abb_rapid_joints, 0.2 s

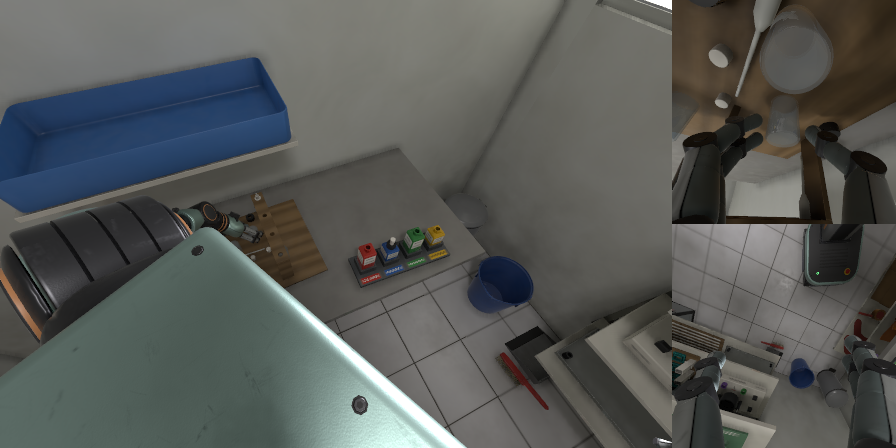R joints -6 77 124 76 -92 -57, 374 -403 368, 0 0 -100, 0 100 0, 126, tips 0 -75 146, 12 74 147, -12 74 147. L joints -21 49 59 94 -28 -141, 335 619 56, 50 0 -87, -4 100 -2, 46, tips 0 32 145, 12 -31 147, -12 -31 147. Torso joints 925. Base. Head 40 55. Camera 107 47 875, 44 37 -82, 64 -77 0
T_ROB_R: MoveAbsJ [-6.1,77.0,123.7,75.9,-92.1,-57.3], vmax, fine, tool0;
T_ROB_R: g_MoveTo 126.1;
T_ROB_R: Set_thumb [0.0,-74.9,145.6];
T_ROB_R: Set_index [11.5,73.7,146.7];
T_ROB_R: Set_middle [-11.5,73.7,146.7];
T_ROB_L: MoveAbsJ [-21.0,48.7,59.5,94.2,-28.1,-141.1], vmax, fine, tool0;
T_ROB_L: g_MoveTo 46.2;
T_ROB_L: Set_thumb [0.0,32.2,145.4];
T_ROB_L: Set_index [11.5,-31.4,146.6];
T_ROB_L: Set_middle [-11.5,-30.9,146.5];
Set_torso [924.6];
Set_base [0.0,0.0,0.0];
Set_head [39.9,55.1];

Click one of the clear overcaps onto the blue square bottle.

T_ROB_R: Set_index [11.5,73.6,146.8];
T_ROB_R: Set_middle [-11.5,73.6,146.8];
T_ROB_L: MoveAbsJ [-21.0,48.7,59.5,94.2,-28.1,-141.0], vmax, fine, tool0;
T_ROB_L: g_MoveTo 23.3;
T_ROB_L: Set_thumb [0.0,19.9,145.4];
T_ROB_L: Set_index [11.5,-19.2,146.6];
T_ROB_L: Set_middle [-11.5,-18.7,146.5];
Set_base [0.1,0.0,0.0];
Set_head [39.8,55.1];
